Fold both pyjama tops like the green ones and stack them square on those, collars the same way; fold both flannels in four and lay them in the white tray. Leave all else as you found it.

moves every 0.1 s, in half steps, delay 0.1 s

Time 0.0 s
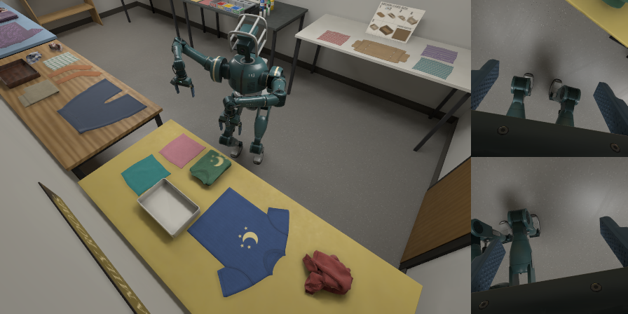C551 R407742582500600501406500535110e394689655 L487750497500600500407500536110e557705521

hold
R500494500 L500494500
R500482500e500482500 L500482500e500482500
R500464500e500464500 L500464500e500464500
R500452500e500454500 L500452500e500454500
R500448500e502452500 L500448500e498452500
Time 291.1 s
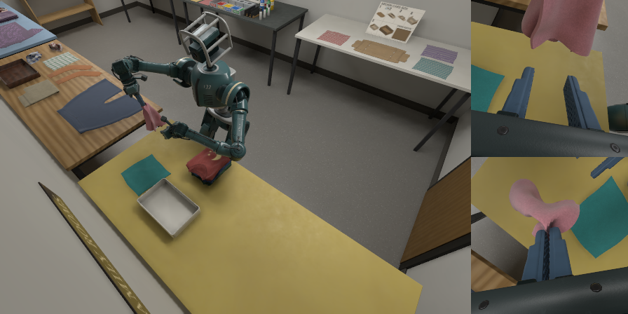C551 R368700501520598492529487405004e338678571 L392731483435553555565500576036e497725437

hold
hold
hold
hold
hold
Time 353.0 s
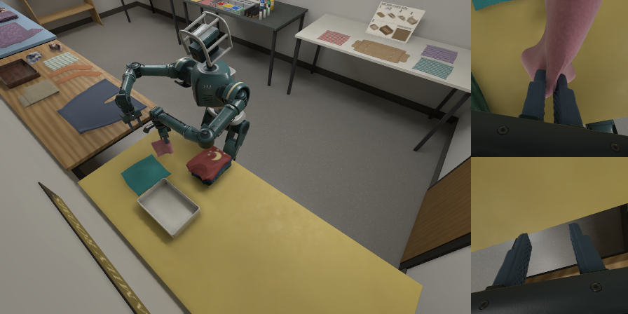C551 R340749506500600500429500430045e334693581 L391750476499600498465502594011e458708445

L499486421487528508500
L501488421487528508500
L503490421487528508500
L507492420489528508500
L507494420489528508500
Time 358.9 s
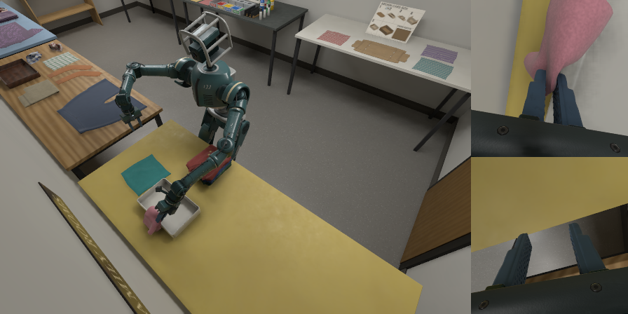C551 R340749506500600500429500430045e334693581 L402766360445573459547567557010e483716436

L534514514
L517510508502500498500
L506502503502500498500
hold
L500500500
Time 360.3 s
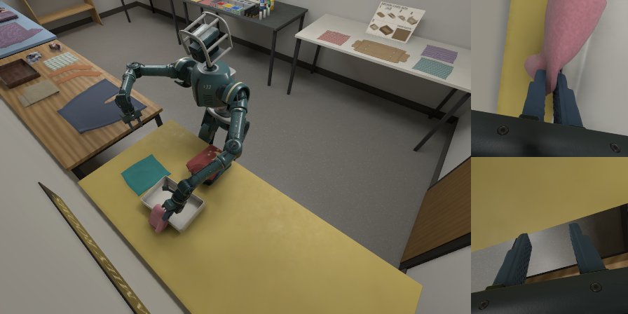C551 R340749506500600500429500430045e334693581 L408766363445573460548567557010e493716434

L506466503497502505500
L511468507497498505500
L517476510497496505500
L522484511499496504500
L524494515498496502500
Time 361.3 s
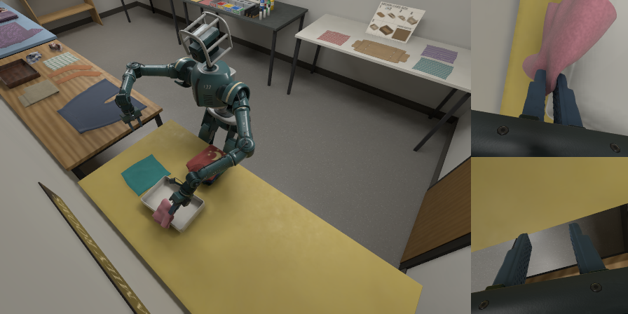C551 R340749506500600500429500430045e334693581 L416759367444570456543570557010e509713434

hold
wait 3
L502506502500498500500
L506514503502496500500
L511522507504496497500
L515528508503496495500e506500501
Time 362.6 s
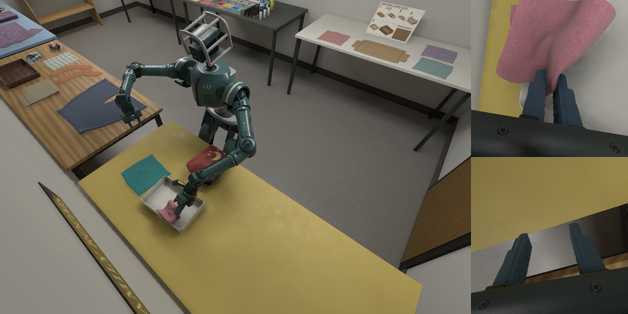C551 R340749506500600500429500430045e334693581 L422768371451576458544564563010e511714434

L520526515508496487500
L520524515508496487500
L523522517508496487500
L521520521508496487500
L521518521506494487500
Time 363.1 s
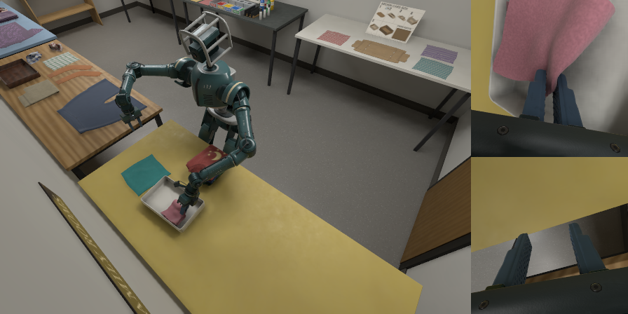C551 R340749506500600500429500430045e334693581 L427775375462584462549553569010e511715435

L519514520504496487500
L514512516503498490500
L509510509503498494500
hold
hold
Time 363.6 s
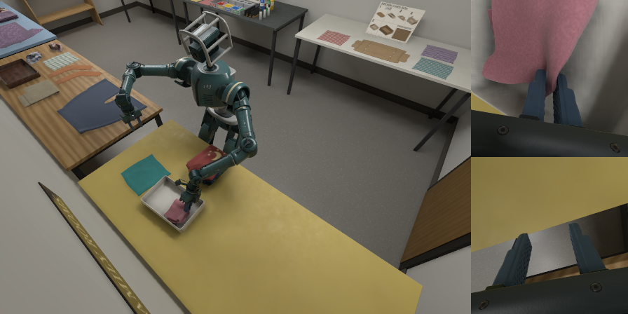C551 R340749506500600500429500430045e334693581 L431777379470587462550548572010e512714435

L500500500502500500500
hold
L500504500
hold
L500500500
hold
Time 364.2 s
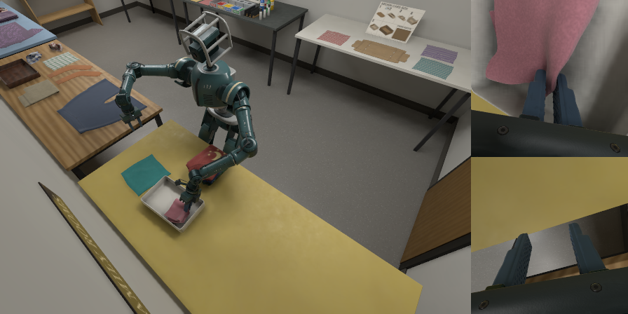C551 R340749506500600500429500430045e334693581 L430777379469587463550548572010e512714435

hold
hold
L500500500
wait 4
L500502500500500500520
hold
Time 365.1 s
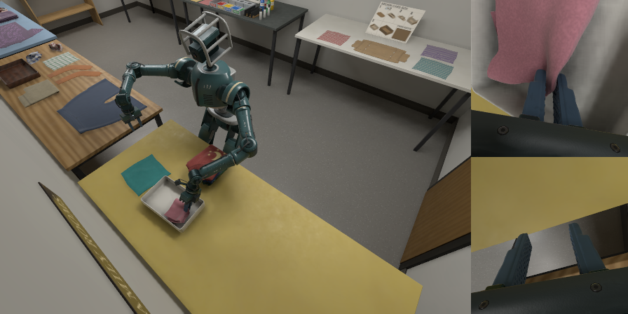C551 R340749506500600500429500430045e334693581 L430776379469588463550548572010e512714435

hold
hold
hold
hold
L505498503
L509496509502500498500
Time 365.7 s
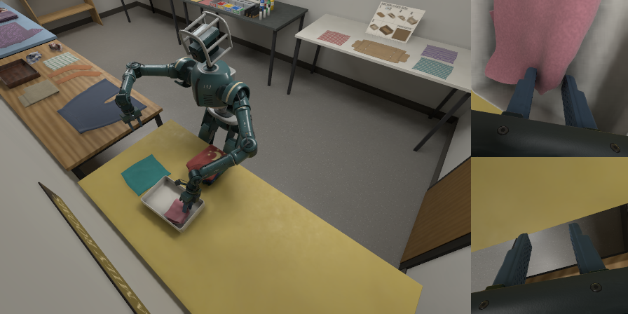C551 R340749506500600500429500430045e334693581 L430776379469588463550548572030e512714435

L514486512
L512472515
L512464515
L510462515502500498500
L508462513507500491500
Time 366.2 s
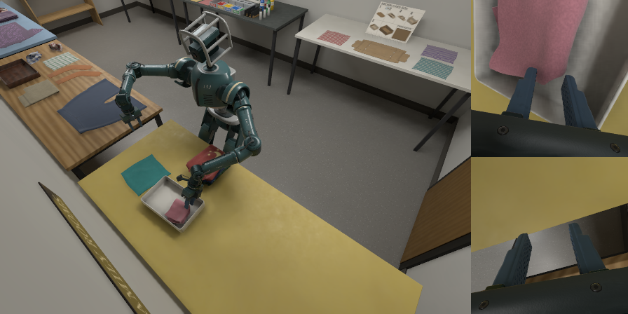C551 R340749506500600500429500430045e334693581 L434770383470588463551547572030e517712435

L508464513511500488500
L505470509511500488500
L505480507507498491500
L503490504
L500498502502500498500
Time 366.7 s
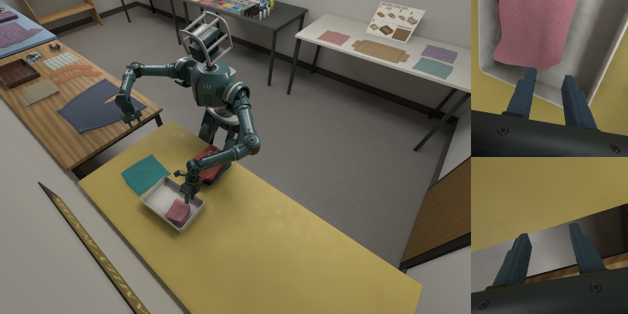C551 R340749506500600500429500430045e334693581 L436762386479593470554537576030e515708434

hold
hold
L495500491502498500504
L489502481506496497513
L482504472511492494500
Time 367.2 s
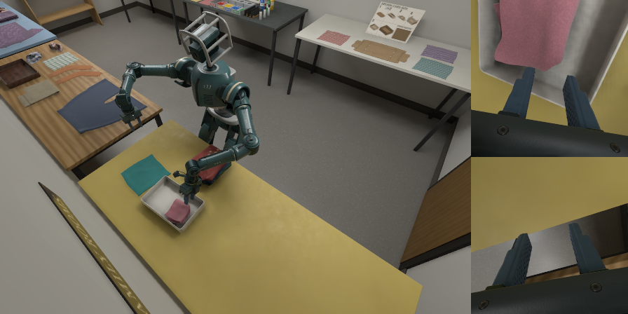C551 R341749506500600500429500430045e334693581 L435762384480594471553535577038e514708434

L481506466513490492508
L482508468515488492500
L482510470515488492505
L484514472513488492500
L487518476513488492500
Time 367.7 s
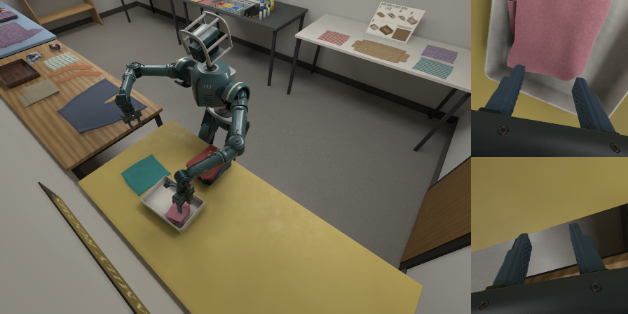C551 R340749506500600500429500430045e334693581 L430765376489598483547521586056e496708433

L491518479511490494500
L494516487508494497500
hold
L500502498500498498503
hold
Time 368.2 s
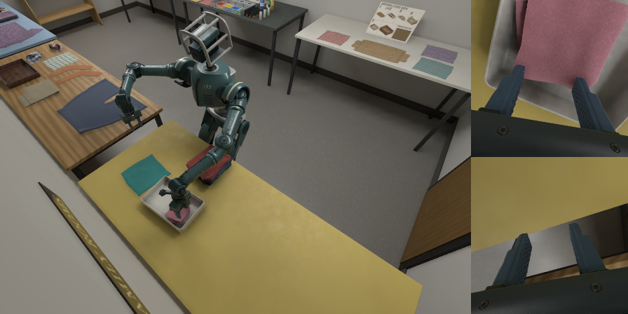C551 R340749506500600500429500430045e334693581 L428768372493599489543512590056e481708435

hold
hold
hold
L500502500
L500508500
L500512500
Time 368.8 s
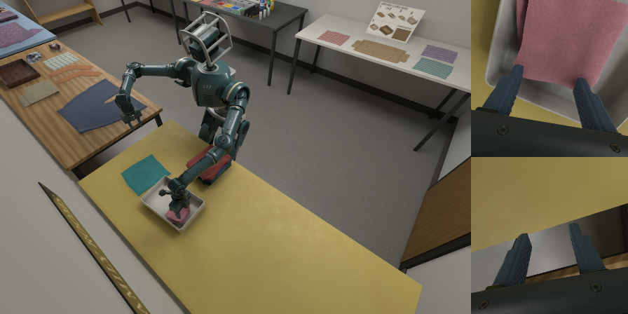C551 R340749506500600500429500430045e334693581 L428768372494599489542512590059e480708435

L500512500
L500512500
L500512500
L500512500
L500512500500500500497
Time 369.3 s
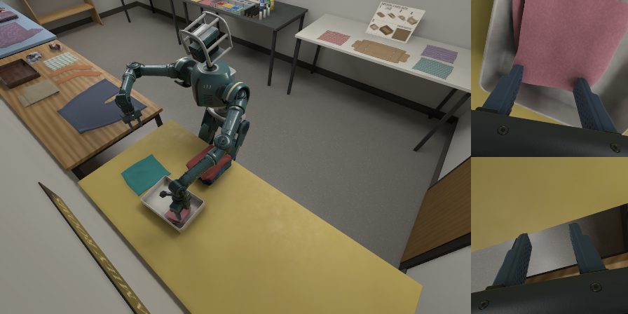C551 R340749506500600500429500430045e334693581 L428772372494599489542512590059e480710435

L500512500500500500509
L500510500
L500512500
L500512500
L500512500
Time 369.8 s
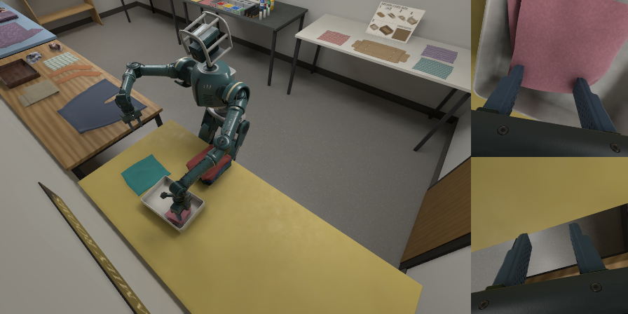C551 R340749506500600500429500430045e334693581 L428775372494599489542512590058e479711436

L500512500
L500514500
L500514500
L502514500
hold
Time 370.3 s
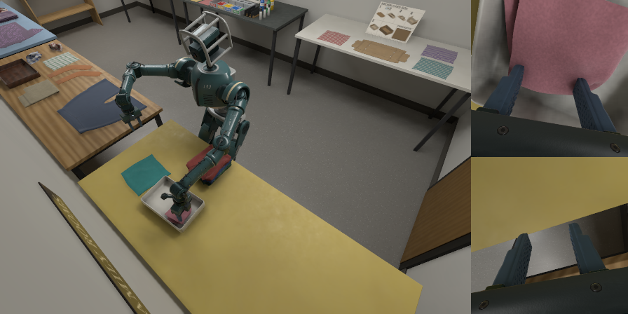C551 R340749506500600500429500430045e334693581 L428777372494599489542512590058e478712436

L500500500
hold
hold
hold
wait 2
L502488500
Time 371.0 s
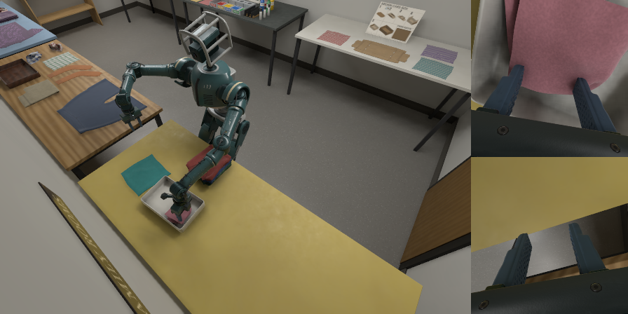C551 R340749506500600500429500430045e334693581 L428776373494599489542512590058e478712436

L502472500500500500497
L504458501500502502500
L505452507502504500490
L515454520504508497491
L523462535504514497487
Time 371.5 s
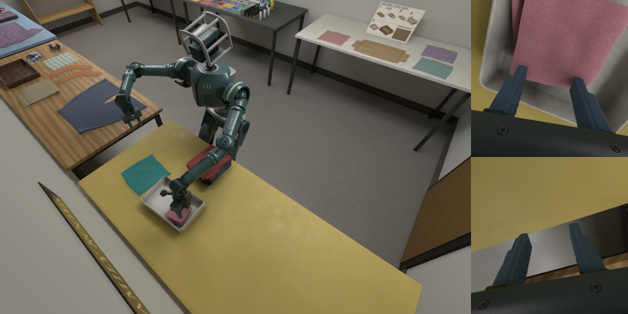C551 R340749506500600500429500430045e334693581 L429769373494599490544512589047e482709435

L532474546505516495500
L534484554507516495489
L534494556507514495500
L536502554505514495491e559498500
L536506554506514497500e555496501
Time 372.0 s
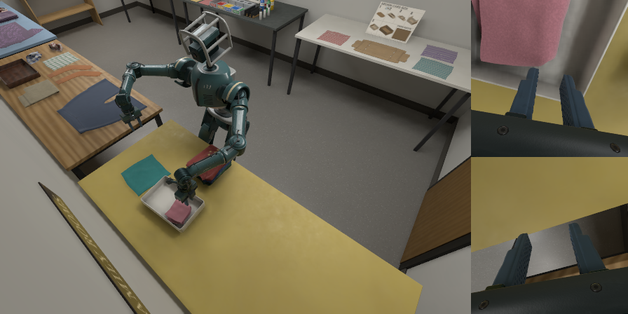C551 R340749506500600500429500430045e334692581 L438762387497600495557505582022e502708433

L533510552508514497494
L531516548506512497500
L526524541504508497500
L520538528504504497500
L510550515
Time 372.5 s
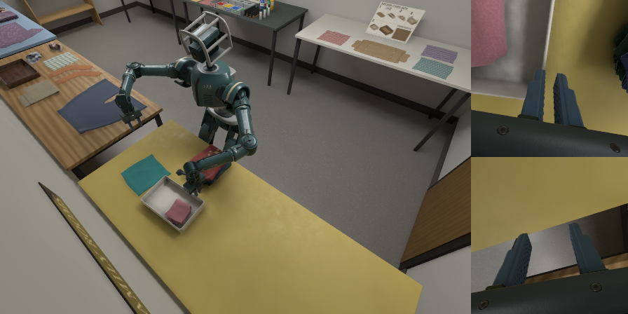C551 R340749506500600500429500430045e334693581 L445766399499600499565501576012e512709434

L505548505
L502536502500500500503
L500518500
L498508500500500500496
hold
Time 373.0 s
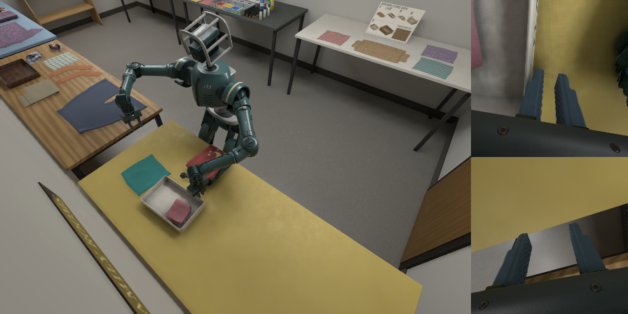C551 R340749506500600500429500430045e334693581 L447776401500600500565500576015e513712435

L500500500
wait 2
L500498498
L497498494
L493500493
L493500493
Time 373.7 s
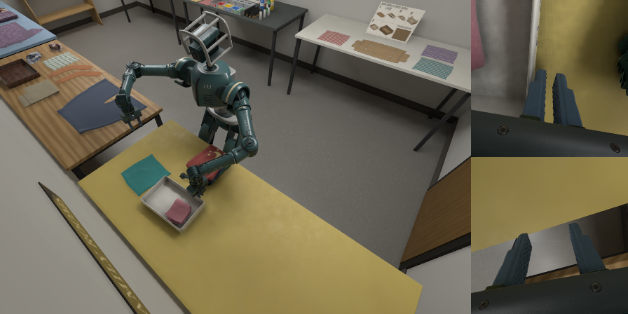C551 R340749506500600500429500430045e334693581 L446776400500600500565500576010e513713434

L493500491
L493500491
L493500491
L493498491
L493498491
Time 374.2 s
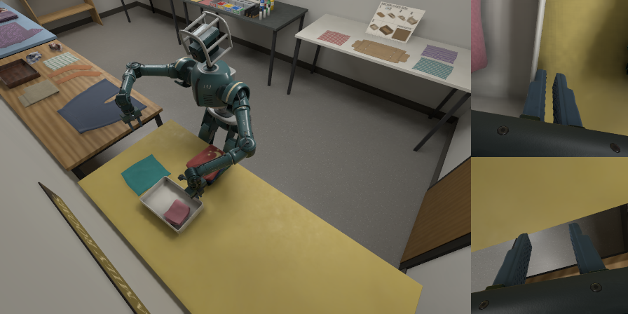C551 R340749506500600500429500430045e334693581 L444776398500600500565500576010e510713434

L495500491
L493500491
L493500491
L493498491
L494498489500498500500
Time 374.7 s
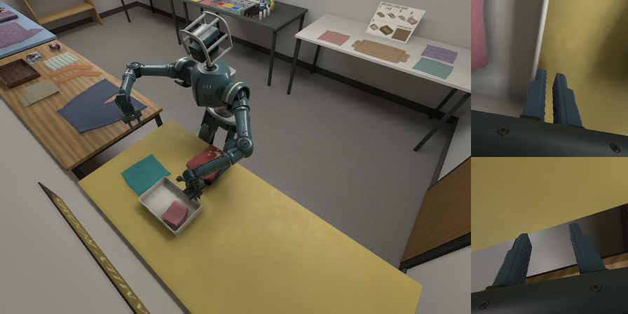C551 R340749506500600500429500430045e334693581 L443776395500600500565500576010e507713434

L492500489
L493500491
L493500493
L493498491
L495498493
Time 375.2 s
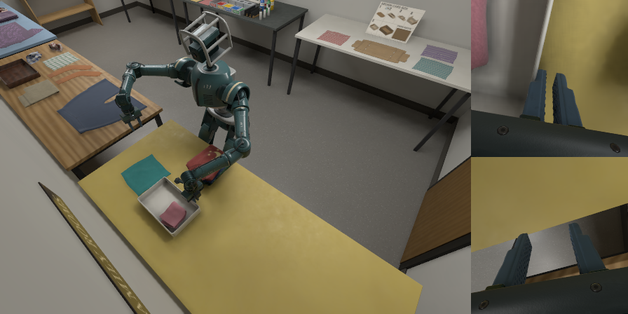C551 R340749506500600500429500430045e334693581 L441775393500600500565500576010e504713433

hold
hold
R499502494 L501484508498500500503
R500504488 L502466518498500500507
R504508481 L498456529
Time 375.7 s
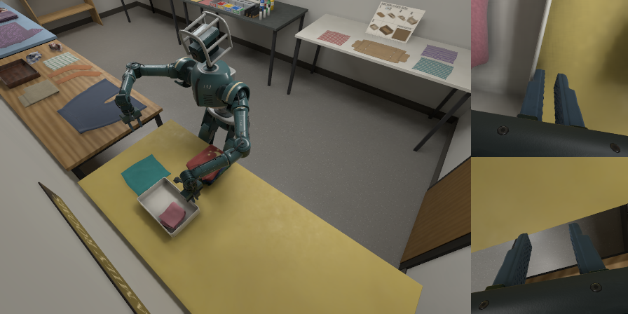C551 R340749505500600500429500430045e334693580 L440773393500600499565501576016e503713433

R507512477 L487456538500502500506
R510514472 L464462547e487484496
R512516470 L444470552502502498505e469482496
R514518468 L435478553e455494498
R514518466 L431484554500502500505e454500500
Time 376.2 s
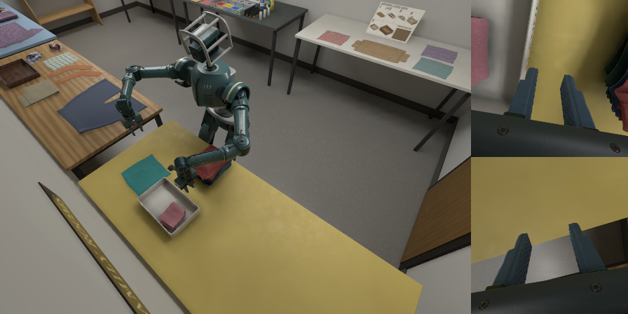C551 R343753498500600500429500430045e335694573 L432763405500600499566500575028e503708433

R514518466 L435492553e450500501
R514518468 L436496551500504500505
R512518468 L436498551
R512520468 L438500549500504500500
R510516472 L449500537
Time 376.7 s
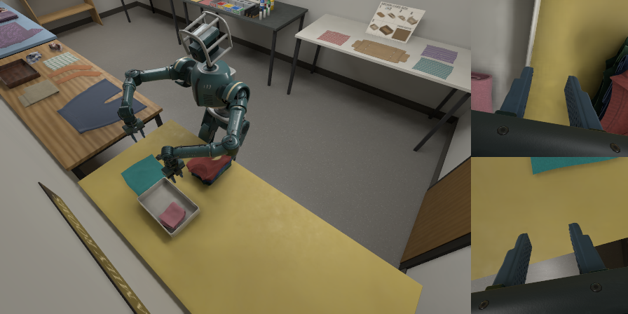C551 R346758489500600500429500430045e336696564 L414761419500600499568500574038e489709433

R507512479 L463500527
L482500515
L495500505500502502503
R500500500
hold
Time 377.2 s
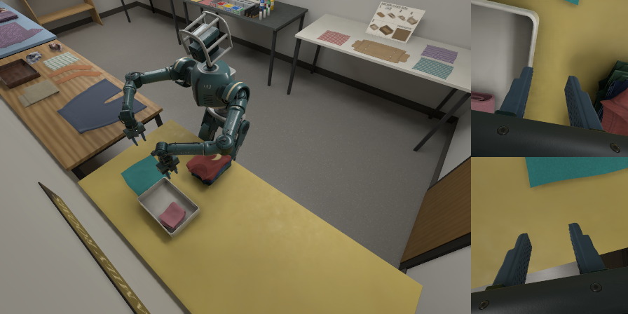C551 R348760485500600500429500430045e338697559 L407761424500600499569501572041e482709435

hold
hold
B504500500
B516500499
B528500498
B531500497
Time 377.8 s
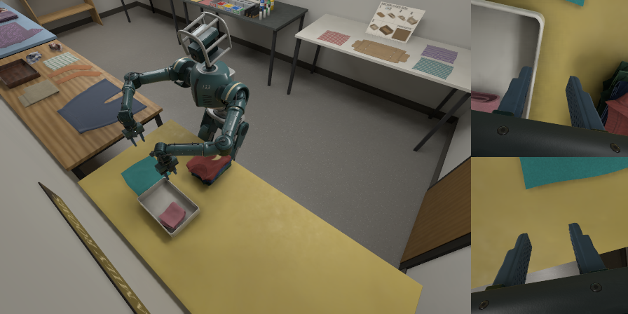C551 R345759482500600499429499430045e336697558 L405760421499600499569501572041e480709433

B521500498
hold
L503494504500500500500
hold
hold
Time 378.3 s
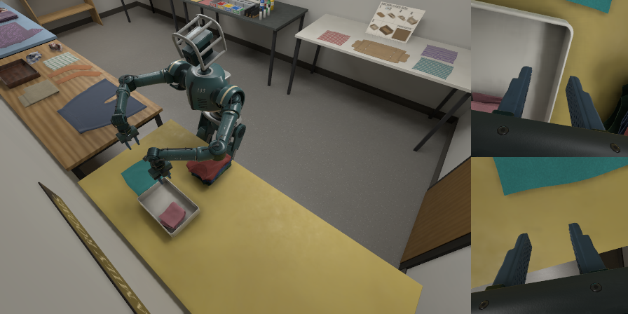C551 R340760477500600500428500430045e330697551 L399761416500600500569500572041e473709426

hold
hold
R501502490 L487500506
R501506478 L471502512500502500503
R502512467 L456506516
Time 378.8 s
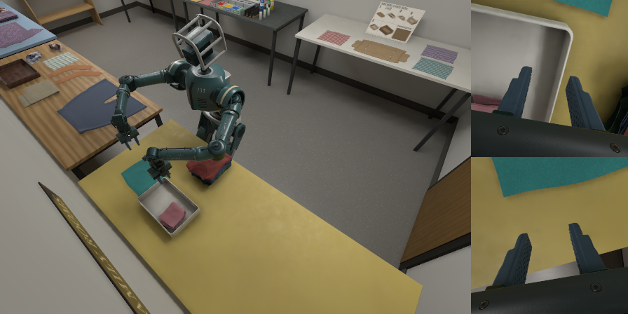C551 R340760476500600500428500430045e331697551 L397761417500600500569500572041e473709426

R501516462 L448510519500502500503
R501518462 L444512522
R501520464 L446516521500502500500
R499526466 L448522521
R498530468 L448526519
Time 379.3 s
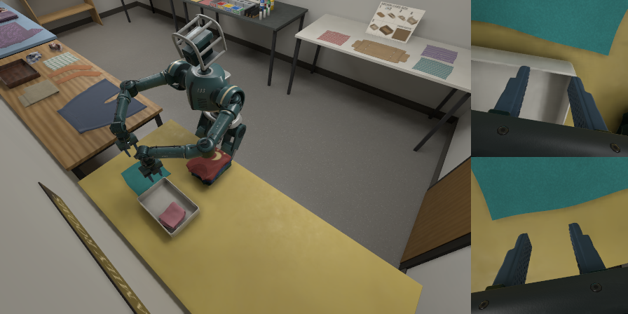C551 R340765466500600500428500430045e335700541 L383764422500600500571500571045e459710431

R496534472 L450534517
R497538478500498500500 L458542516
R500546486 L471550510
R501550492 L487552506
R500544498 L496544503
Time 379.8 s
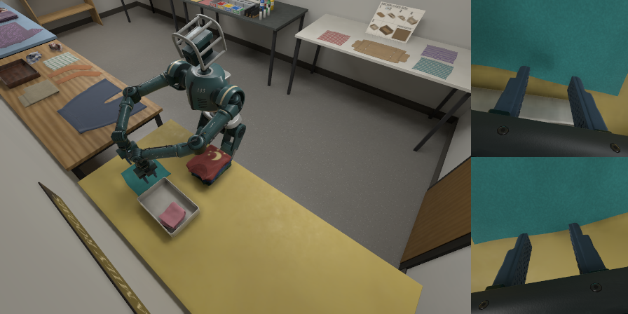C551 R339776460500600500429500430045e339706534 L373775426500600500571500571045e447714440

R500534500 L498534500
R500520500 L498518500
hold
hold
hold
R502500502 L502502500
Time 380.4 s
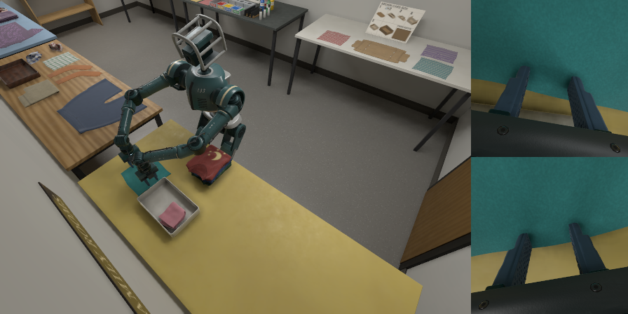C551 R340782460500600500429500430045e340710533 L372781426500600500571500570045e445718442

R504502501e498494502 L502504500
Re500494498
hold
hold
hold
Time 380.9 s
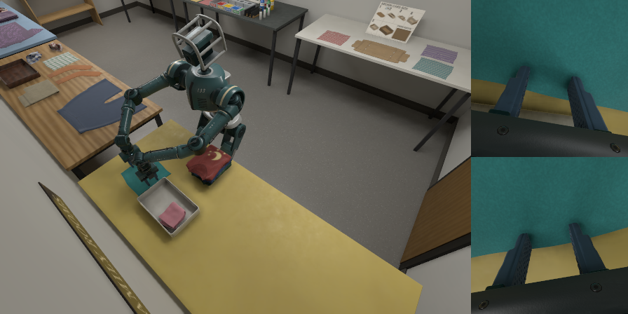C551 R340782460500600500429500430045e340709533 L373782426500600500571500571045e446718442

R500502500
R500504500 L500502500
R500506500 L500504500
R500508500 L502506500
R500508500500500500496 L502506500500500500495
hold
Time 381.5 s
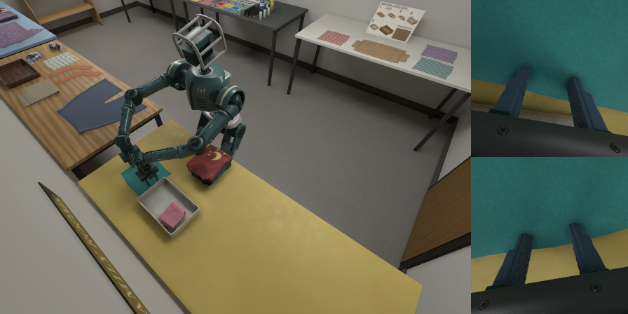C551 R340783460500600500429500430045e340710533 L373782426500600500571500570045e446718442

L500506500
hold
R500508502502500500494 L500508498502500500494
hold
L500506500
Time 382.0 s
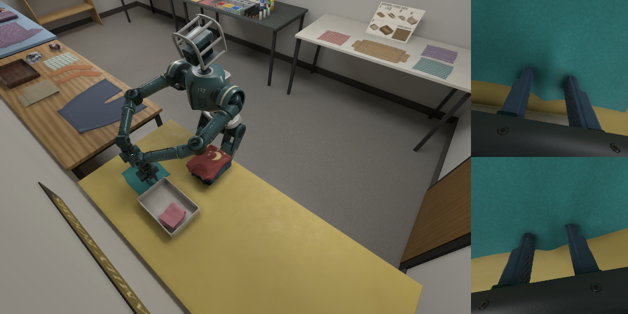C551 R340783460500600500429500430035e340710533 L373782426500600500571500571035e446718442

R500508500500500500500
R500508500500500500494 L500508500500500498495
hold
L500506500
hold
